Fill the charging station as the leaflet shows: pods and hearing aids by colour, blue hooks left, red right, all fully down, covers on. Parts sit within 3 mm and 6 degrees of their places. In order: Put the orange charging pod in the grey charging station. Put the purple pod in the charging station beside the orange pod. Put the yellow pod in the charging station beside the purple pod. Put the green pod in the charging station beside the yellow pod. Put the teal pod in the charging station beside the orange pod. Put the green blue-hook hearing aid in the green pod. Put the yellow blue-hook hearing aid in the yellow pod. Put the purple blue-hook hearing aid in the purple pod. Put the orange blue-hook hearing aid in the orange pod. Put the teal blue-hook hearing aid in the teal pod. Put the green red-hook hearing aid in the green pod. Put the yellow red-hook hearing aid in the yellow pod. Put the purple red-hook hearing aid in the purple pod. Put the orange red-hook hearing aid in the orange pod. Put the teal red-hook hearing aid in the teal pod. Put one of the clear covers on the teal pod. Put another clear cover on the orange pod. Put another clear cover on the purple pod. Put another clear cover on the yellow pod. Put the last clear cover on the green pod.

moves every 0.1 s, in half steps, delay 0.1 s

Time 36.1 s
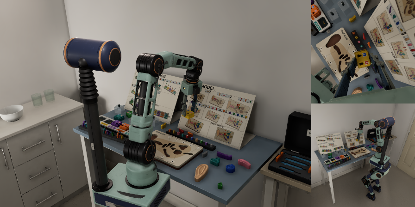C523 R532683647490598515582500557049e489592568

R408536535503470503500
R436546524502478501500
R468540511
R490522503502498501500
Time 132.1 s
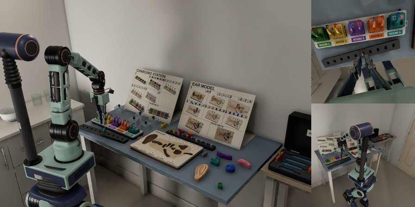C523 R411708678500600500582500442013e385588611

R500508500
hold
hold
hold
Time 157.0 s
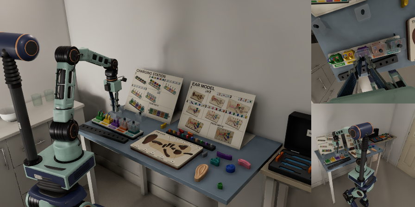C523 R428698700500600500575500433013e390593629

R500538500
R500528500
R500518500
R498512501
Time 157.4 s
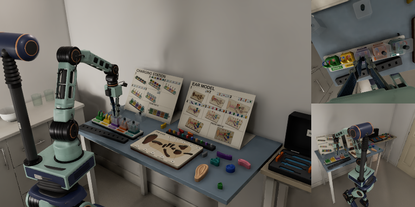C523 R428706700500600500575500433013e391594632

hold
hold
R500504500500500500519
hold
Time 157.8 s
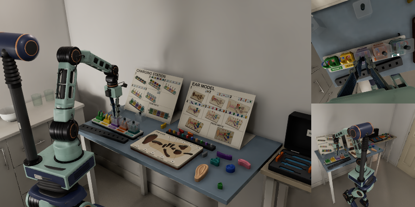C523 R428706700500600500575500433013e391594633

hold
hold
hold
hold
R500500500
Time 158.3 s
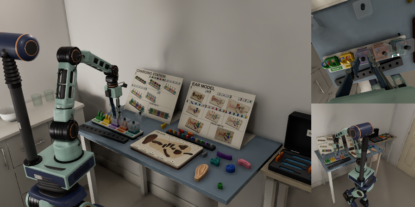C523 R428706701500600500575500433031e391594633

R500488500
R503472503
R521456515500498500500
R544454529
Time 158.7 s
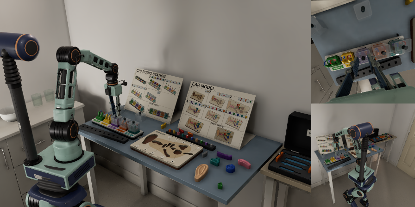C523 R429702701500600500575500434032e391594632

R574470547498498501500
R597490562500496500500
R607506569500494500500
R603514568
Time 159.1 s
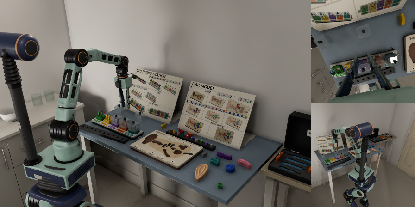C523 R446697712500600500576500436032e398599641

R585530557502496499500
R564544542
R538544524
R516538512
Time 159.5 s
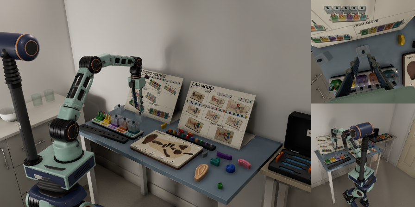C523 R463704723499600499578500437032e410613655

R503524503
R500514500
hold
R500502500
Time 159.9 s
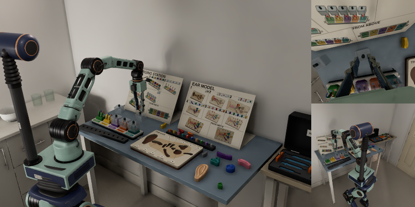C523 R464709724500600500578500437032e412616657

hold
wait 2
R500516500
R500530500
R501532502
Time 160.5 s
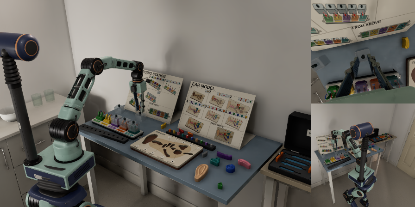C523 R464711724500600500578500437032e412616657

R500522500
R500510500
hold
R500500500
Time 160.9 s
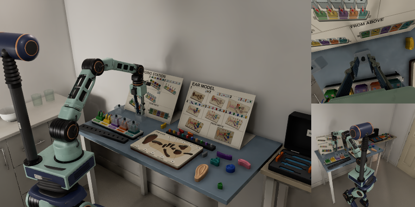C523 R464715724500600500578500437032e413618658

hold
R500500500498500501468
hold
hold
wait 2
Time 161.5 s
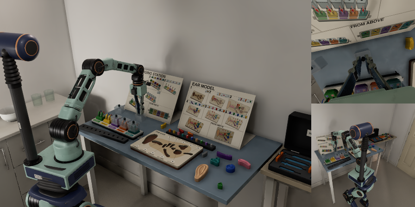C523 R464715724500600499578500437013e413618658

hold
R502498499
R502484499
R500464500
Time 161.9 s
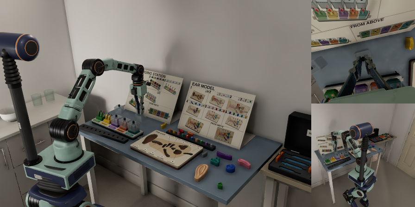C523 R464715724500600499578500437013e413618658

R498432501
R491408498
R462404490
R425420484500502500500
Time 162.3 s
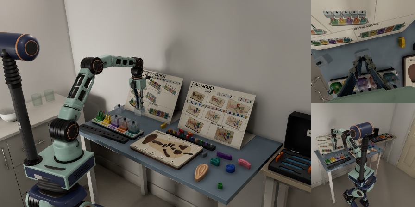C523 R463701724500600500578500437013e411615655

R394452478500504500500
R380482474498504501500
R376498473498504501500
R376502475498504501500
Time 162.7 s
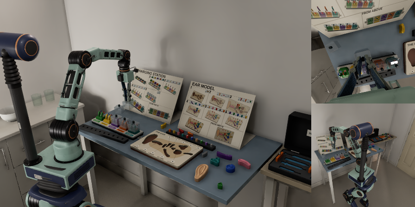C523 R443690719501600500577500436013e398602645

R390506478
R413510481499502502500
R440516486
R462518492
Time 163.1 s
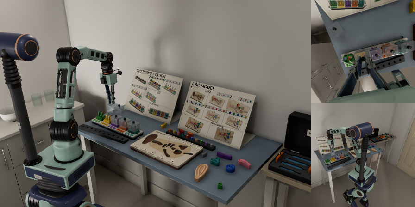C523 R419691714501600500575499434013e389596636

R482516497
R496510499500502500500
hold
R500500500500500500500
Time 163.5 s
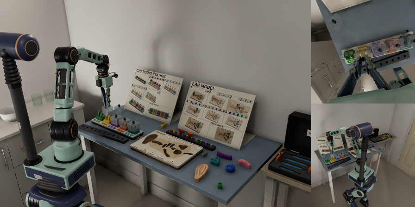C523 R414694713500600500574500433013e387595635

hold
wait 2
R500512500
R502526499
R500538500
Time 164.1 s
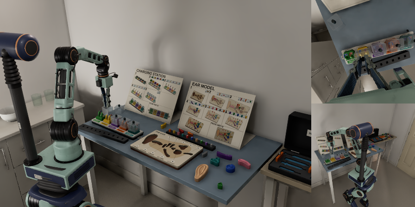C523 R414695713500600500575500433013e387595635

R500542500
R500538500
R500528500
R500518500
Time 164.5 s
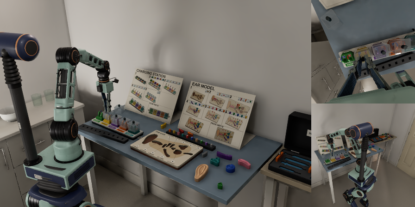C523 R414704713500600500575500433013e388597638

R500512500
hold
hold
R500504500500500500519
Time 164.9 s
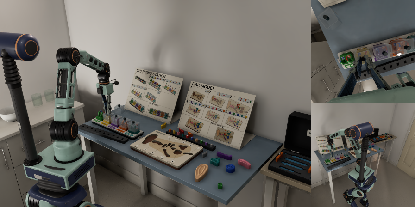C523 R414706713500600500575500433013e388597639

hold
hold
hold
hold
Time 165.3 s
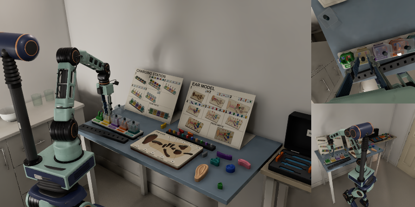C523 R414706713500600500575500433031e388597639

hold
R502494499
R502480499
R504462515500498500500
R510452543500492500500
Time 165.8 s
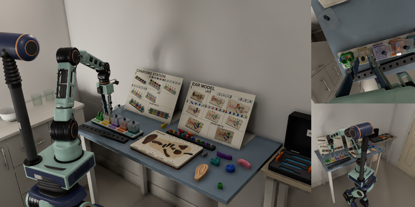C523 R414704713500600500575500434032e388597639

R520462577500486500500
R528484606500480500500
R531500624500478500500
R531508624500478500500
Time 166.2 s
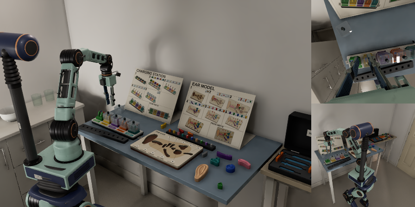C523 R418697728500600500581500441032e391603649

R528516613500478500500
R524532597502480499500
R520546576502486499500
R513546544
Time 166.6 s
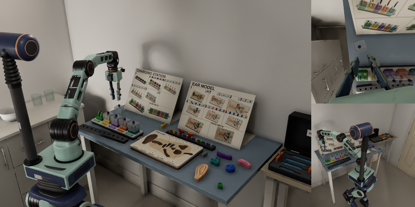C523 R425701755500600499590499455032e400630673

R504538520504496499500
R500522506
R499510502
R501504502
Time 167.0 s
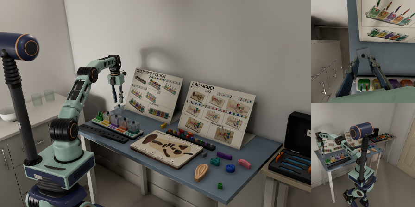C523 R426708759500600500591500458032e400633675

R500502500
hold
hold
hold
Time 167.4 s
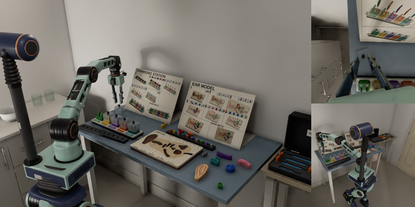C523 R426709759500600500591500458032e400633675

R500516500
R502530501499502502500
R502532501
R502524499500500500500
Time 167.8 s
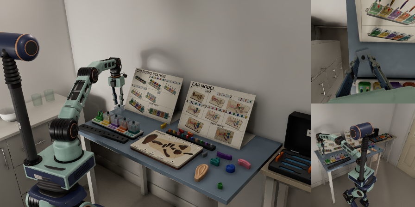C523 R426713759499600499590500457032e401635676

R499512498
hold
hold
R501500502500500500490
R501500502500500500468
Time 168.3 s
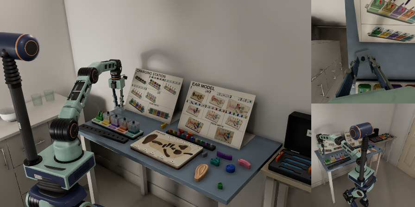C523 R426715759500600500590500457032e401634675

hold
hold
hold
hold
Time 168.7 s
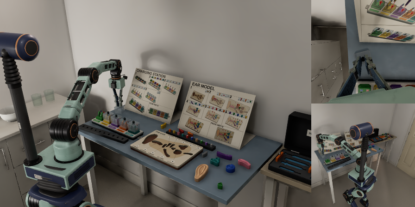C523 R426715759500600500590500457013e401635676

R500492500
R500476500
R499446498
R497412497
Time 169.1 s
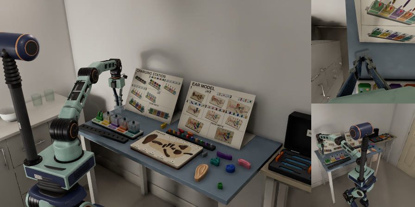C523 R426711759500600500590500457013e401634675

R483406478500506500500
R460434449500514500500
R439456426500518500500e448394428
R427476411500522500500e441396417
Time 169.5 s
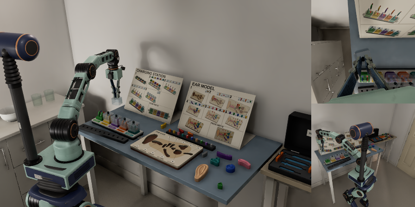C523 R422696754500600500588500453013e398624669

R424492403498524501500
R431500412496522501500
R444504427496518501500
R460506449496512501500
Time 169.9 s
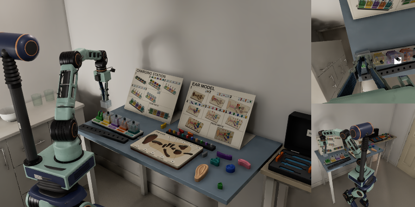C523 R406693734500600501579501439013e386604650

R474506468498508501500
R487506485498504501500
R496504493
R499502498
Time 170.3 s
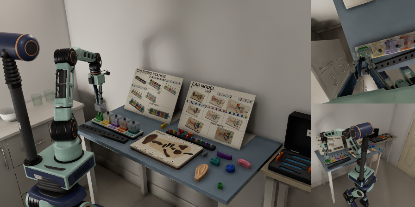C523 R400694726500600500575500434013e383599644

hold
hold
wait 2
R500512500500502500500
R500526500
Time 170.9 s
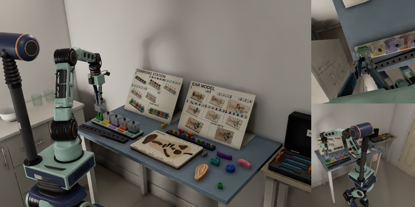C523 R400695726500600500575500434013e383599644

R500538500
R500542500
R500538500
R500530500
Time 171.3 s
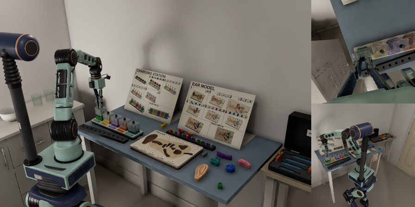C523 R400703726500600499574500433013e383601647

R500518500
R500512500
R500506500
hold
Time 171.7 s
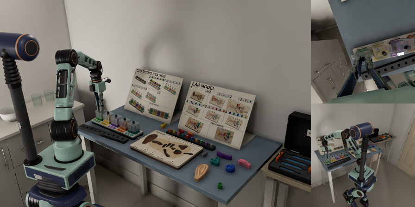C523 R400706726500600500574500433013e383601647

hold
R500506500500500500537
hold
hold
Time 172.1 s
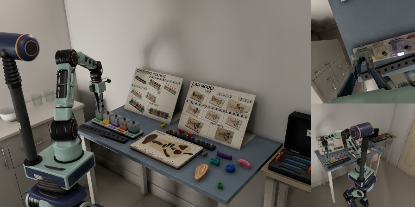C523 R400707726500600500574500433019e383601647

hold
hold
hold
R500496500
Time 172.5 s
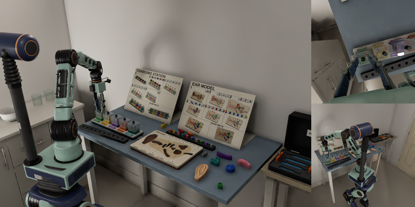C523 R400707726500600500574500433048e383601647

R500484500
R499460498
R496432495
R490422488
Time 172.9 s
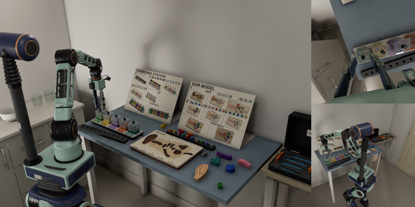C523 R400698726500600500574500433050e383599644

R482428480
R479446479
R482464482
R488480487
